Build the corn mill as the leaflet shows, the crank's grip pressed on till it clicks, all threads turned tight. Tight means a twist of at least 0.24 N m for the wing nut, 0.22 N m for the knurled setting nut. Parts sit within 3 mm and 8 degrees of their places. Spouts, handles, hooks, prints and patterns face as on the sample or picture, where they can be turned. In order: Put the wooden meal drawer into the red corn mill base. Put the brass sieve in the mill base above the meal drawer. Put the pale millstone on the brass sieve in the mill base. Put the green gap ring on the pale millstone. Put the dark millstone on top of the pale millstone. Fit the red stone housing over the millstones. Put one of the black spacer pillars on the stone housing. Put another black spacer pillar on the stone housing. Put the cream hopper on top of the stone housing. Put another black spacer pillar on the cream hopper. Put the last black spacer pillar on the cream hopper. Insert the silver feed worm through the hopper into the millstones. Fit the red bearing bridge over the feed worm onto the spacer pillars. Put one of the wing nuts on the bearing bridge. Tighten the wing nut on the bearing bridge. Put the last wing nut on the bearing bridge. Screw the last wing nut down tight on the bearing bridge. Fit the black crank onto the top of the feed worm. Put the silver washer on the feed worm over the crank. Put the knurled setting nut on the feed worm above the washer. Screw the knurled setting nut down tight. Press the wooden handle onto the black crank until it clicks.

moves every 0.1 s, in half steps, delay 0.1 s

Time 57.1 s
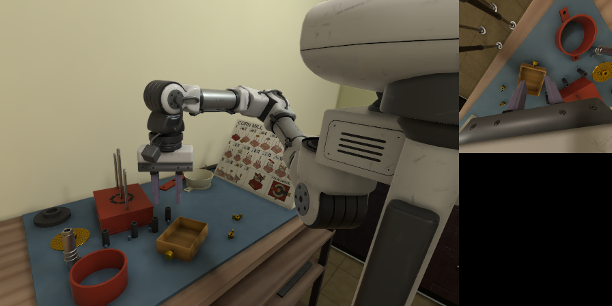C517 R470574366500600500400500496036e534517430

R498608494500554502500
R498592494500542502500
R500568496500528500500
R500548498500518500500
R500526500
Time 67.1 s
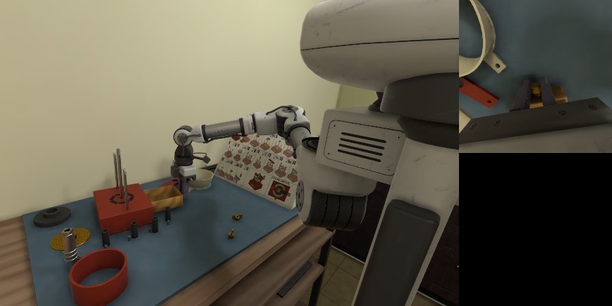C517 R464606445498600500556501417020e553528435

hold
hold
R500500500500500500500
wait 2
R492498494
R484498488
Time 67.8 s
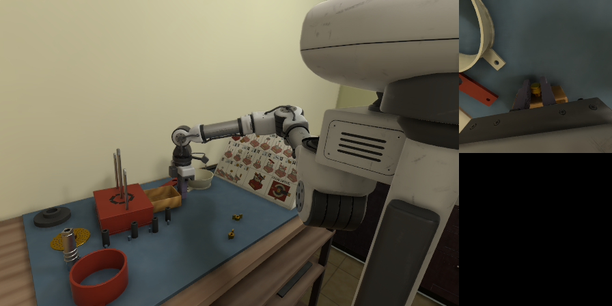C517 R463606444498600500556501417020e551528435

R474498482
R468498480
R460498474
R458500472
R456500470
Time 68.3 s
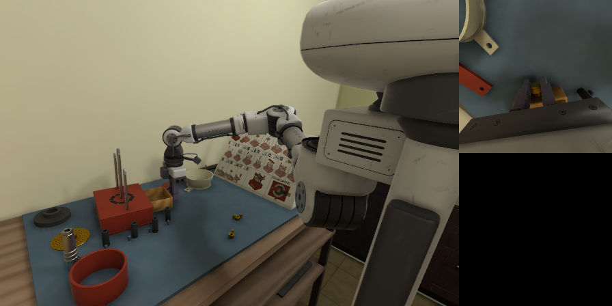C517 R455606439499600500556501417020e543528435

R456500470
R456500470
R460500474
R466498478
R472498482
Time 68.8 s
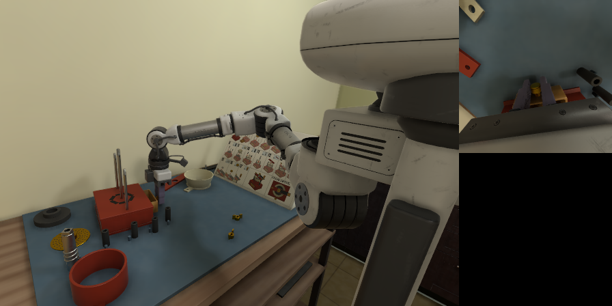C517 R444606432499600500556501417020e533528433

R478500486
R486500490
R492500494
hold
hold
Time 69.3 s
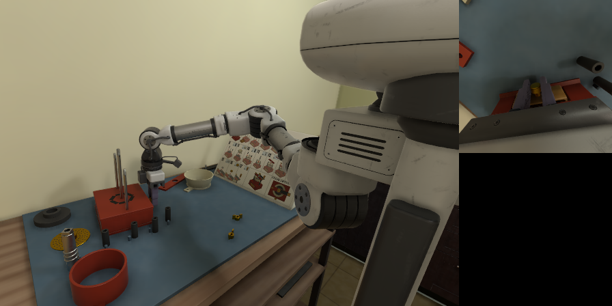C517 R441606429498600500556501417020e530529433

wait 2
R498498498
R494498496
R492500496
R494500496
R494500496
R494498496
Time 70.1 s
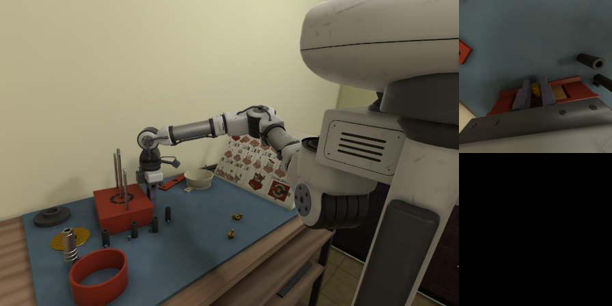C517 R440606429498600500556501417020e529529432

R492500494
hold
R500500500
hold
hold
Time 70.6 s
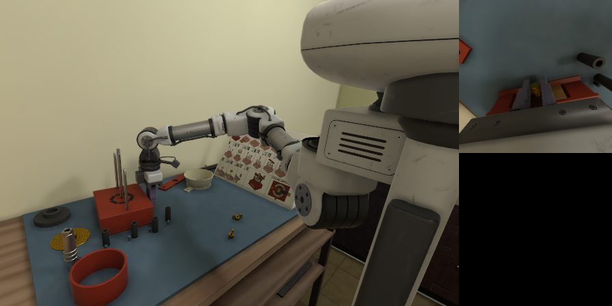C517 R440606429498600500556501417020e529529432

hold
hold
hold
R500500498500500500519
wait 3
R500500500
hold
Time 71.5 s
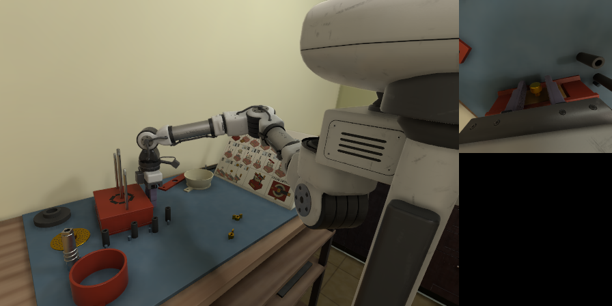C517 R440606428498600500556501417039e529529432

R500494500
R504478502
R508454506
R510428508
R510406506
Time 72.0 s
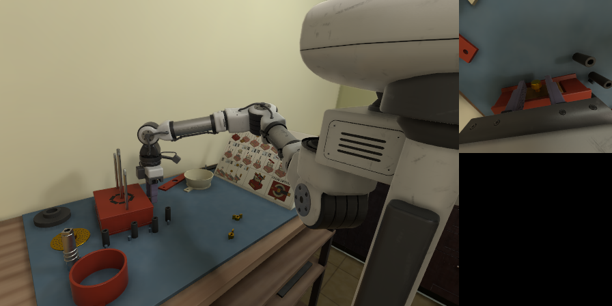C517 R441598429498600500556501417039e531525432

R508384504
R504368502e510462488
R502362498e504470490
R500366488e496464484
R496374464502496496500
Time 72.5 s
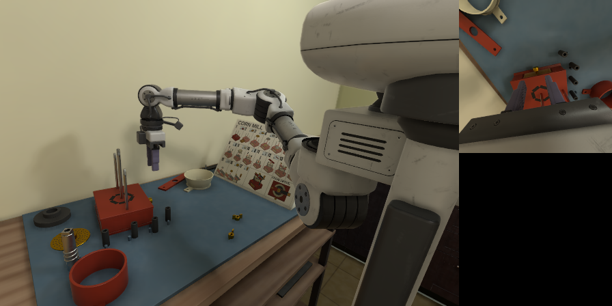C517 R442566429498600500556501417039e533514428

R490390434504494494500
R486422402508488488500e450468470
R480456384512484482500e430484468
R468484376516478478500e408486456
R452496390520476476500e394484440
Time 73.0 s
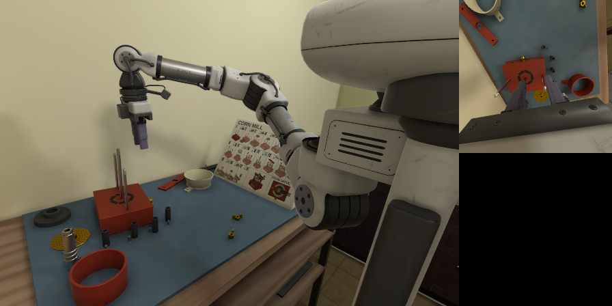C517 R438548405509599509565501424039e520505419

R424504438522474476500
R400516486524474476500
R396548508526474478500
R406578500528472478500e394542420
R426600486528472480500
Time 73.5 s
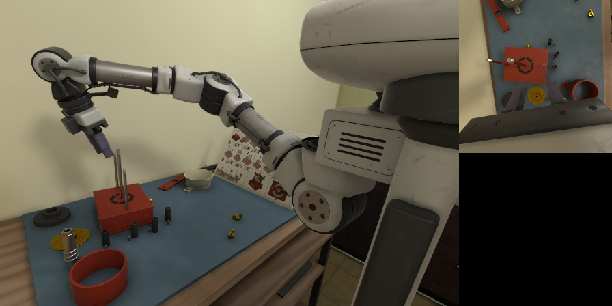C517 R416556397524591533580500441039e489510399

R440610472528472482500
R450618464528474486500
R454616460526476488500
R460600462522482490500
R466582468516486494500
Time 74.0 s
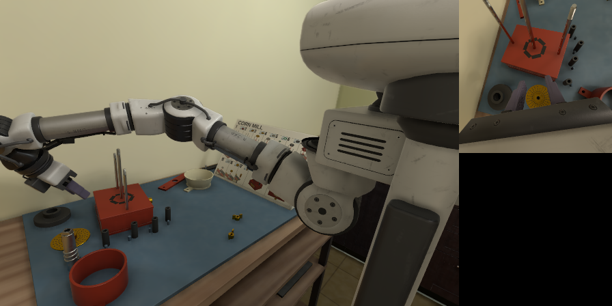C517 R403583388526577558591500458039e473526383

R476560478510490496500
R484540486506494498500
R492520494
R496508496
hold
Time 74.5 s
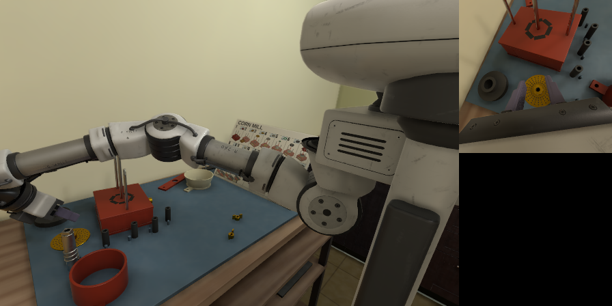C517 R399593385525574563593501463039e468532377

R500500500
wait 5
R500500502
hold
hold
hold
R498514502
R498528502
R498542502
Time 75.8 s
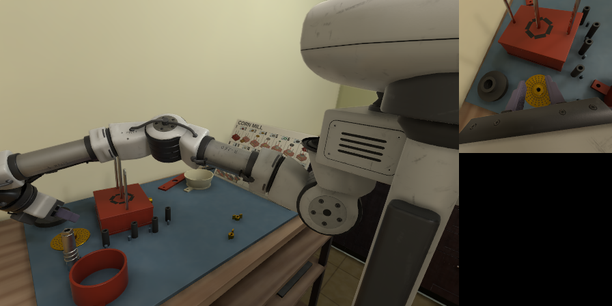C517 R399595385525574563593501463039e468534377

R498546502502498500500
R498550502
R500546500
R500536500
R498520500
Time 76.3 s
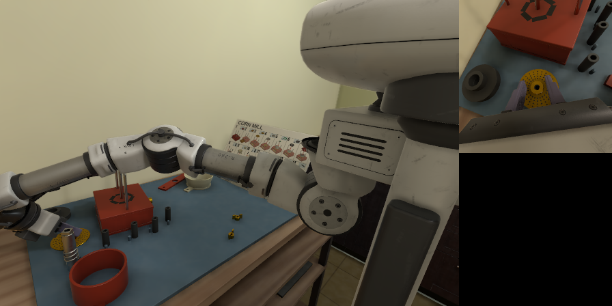C517 R399606386524573564593501463039e467540377

R500510500
hold
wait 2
R500498500500500500461
hold
hold
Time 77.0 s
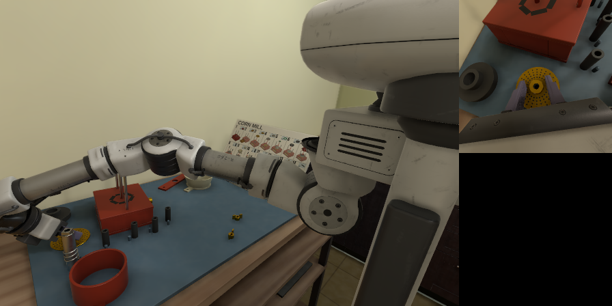C517 R399607386524573564593501463039e467540377

hold
hold
hold
R500496500
R500486500
R498474500
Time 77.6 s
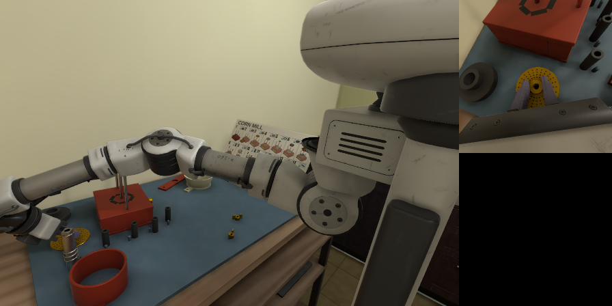C517 R399607386524573564593501463025e467540377

R500468500
R500472500
R500482500
hold
hold
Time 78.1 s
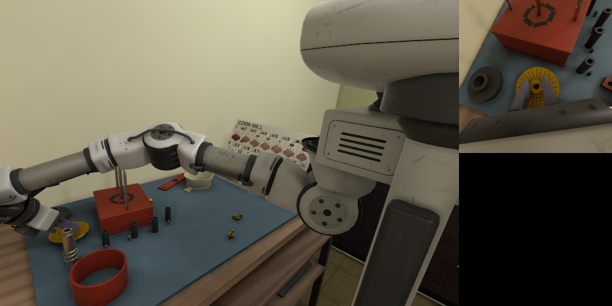C517 R399601386524573564593501464025e468537377

hold
R502482504500490500500
R502464510500480500500
R504442516500466500500
R504430518500454500500
R504418522500440500500
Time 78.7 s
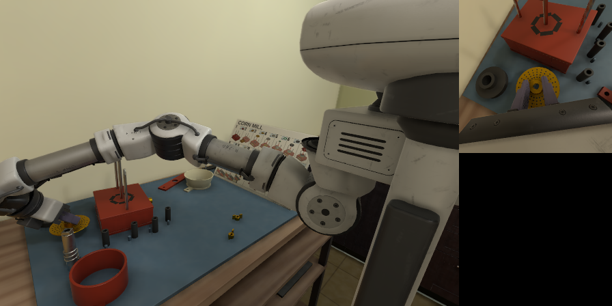C517 R399593388513573567598501480025e473526385

R504414522500432500500e574420574
R504414520500426498500e582450588
R504418516500424498500e586482598
R502422514500424500500e590508602
R502422514500424502500e590530598
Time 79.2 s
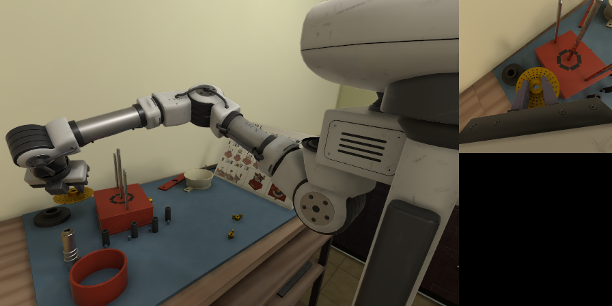C517 R400573392472573563591500541025e493516407

R504422514500424500500e592534588
R508424516500424500500
R512428518500424500500
R518432522500422500500
R524438528500422500500
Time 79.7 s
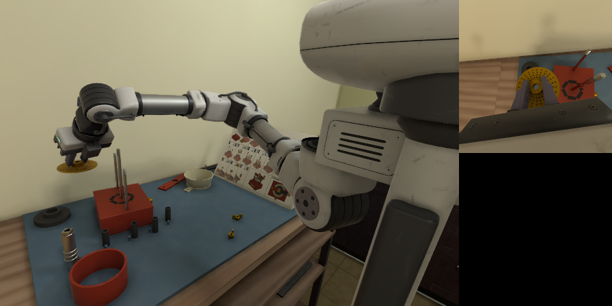C517 R403553396439572532547500588025e517521426

R532446538500424500500
R544464550500424500500
R554480558500426502500
R554500560498438502500
R546514552500452500500
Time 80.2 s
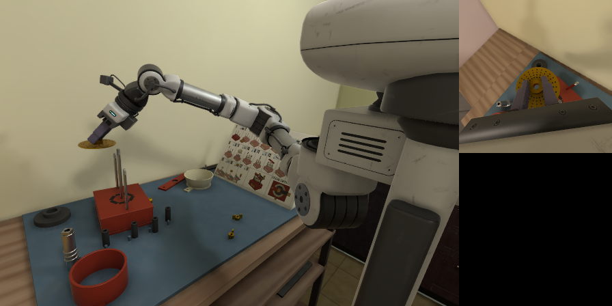C517 R413543408431571489484500599025e536535435

R530526536500470498500
R518528520
R508520508
R502510502
R500504500
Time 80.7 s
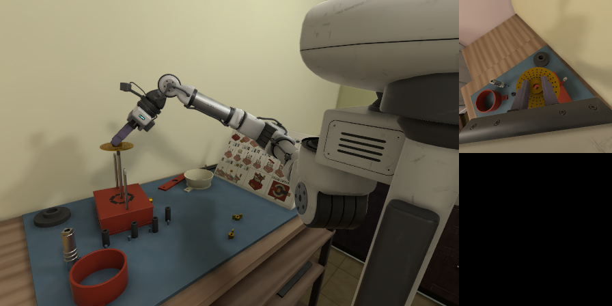C517 R419548415434572477467500595025e540542437

hold
hold
hold
R500500500500500502500
R500504500
R502508500
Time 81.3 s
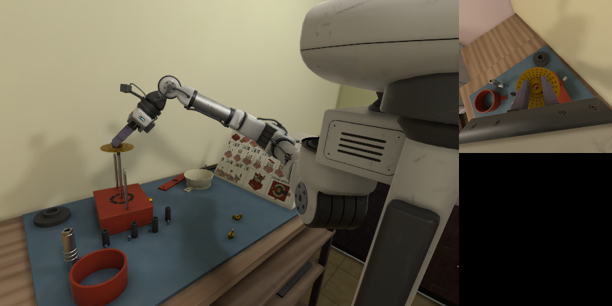C517 R419549415434571478467500595025e540543437

R502508500
R500510500
R500510500
R500510500
R500508500
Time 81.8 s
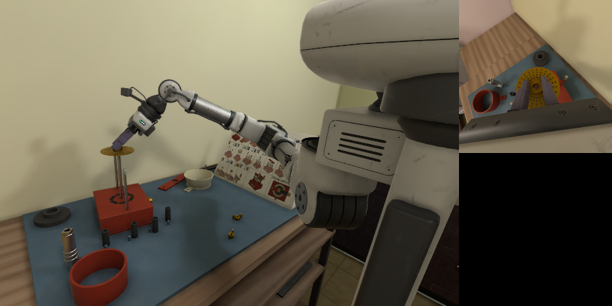C517 R419552415434571477467500595025e541544437

R500510500
R500510500
R500510500
R500510500
R500510500
